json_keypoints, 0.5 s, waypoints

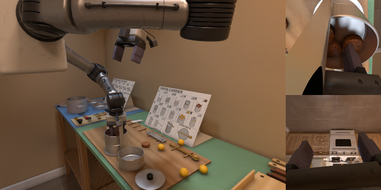R 277 -196 1332, -36 0 -93, 18 -98 -7, 94. L 319 8 961, 4 6 -100, -85 52 0, 45. Base. Camera -31 -741 1331, 55 81 -21, 82 -57 -3
{"right": {"points": [319.8, -195.8, 1444.4, 266.4, -139.9, 1336.4, 287.2, -251.7, 1328.4]}, "left": {"points": [314.3, 0.1, 1080.7, 291.5, 24.9, 961.0, 347.2, -9.4, 961.2]}, "base": [0.0, 0.0, 0.000]}

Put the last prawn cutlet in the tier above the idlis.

{"right": {"points": [320.1, -195.8, 1444.6, 266.7, -139.9, 1336.6, 287.4, -251.7, 1328.6]}, "left": {"points": [340.3, -11.8, 1142.0, 314.9, 14.6, 1022.3, 375.8, -22.8, 1022.4]}, "base": [-0.3, -0.5, 0.001]}
